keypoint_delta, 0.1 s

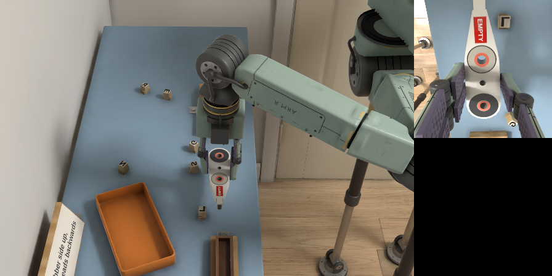R 25 838 809, 0 100 0, -100 0 5, 41. Camera 914, 0 69 73, 100 0 0

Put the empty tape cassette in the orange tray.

R461484481496499504507500494
